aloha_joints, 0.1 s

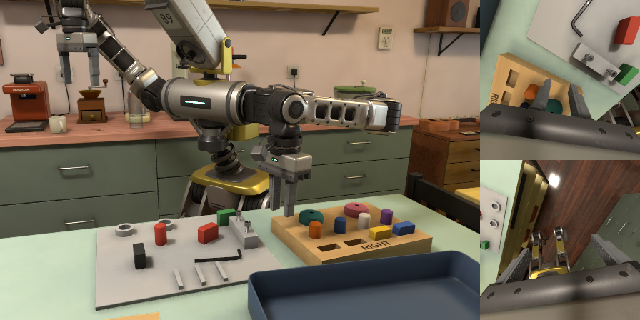R joints 154 38 -120 98 138 -99 50, 358 -186 323, 0 0 -100, 0 -100 0, 110. L joints 85 93 -76 119 -85 98 8, 320 409 93, 0 0 -100, -33 -95 0, 32. Torso joints 363. Base. Camera 1003 766 408, -80 -54 -27, -56 83 1
[1.478, 1.617, -1.322, 2.082, -1.491, 1.704, 0.139, 0.30, 2.687, 0.667, -2.103, 1.707, 2.410, -1.729, 0.871, 1.00, 0.363, 0.000, 0.000, 0.000]

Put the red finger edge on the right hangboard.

[1.467, 1.456, -1.304, 2.086, -1.502, 1.719, 0.385, 0.30, 2.687, 0.667, -2.103, 1.707, 2.410, -1.729, 0.870, 1.00, 0.363, 0.000, 0.000, 0.000]
